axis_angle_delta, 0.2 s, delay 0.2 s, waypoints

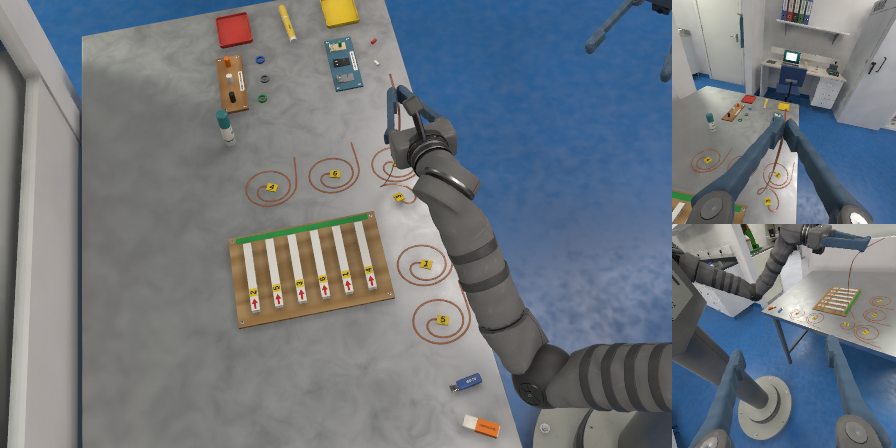R 349 -306 286, 17 89 -43, 98 -21 -6, 124. L 682 -56 320, 62 -75 -25, -77 -64 0, 0. Camera 340 752 1326, 28 -45 -85, -91 -42 -8

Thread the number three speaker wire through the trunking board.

right position: 0.0 0.0 0.0
left position: 2.3 2.2 9.0; rotation: -0.76 -0.64 -0.01 8.1
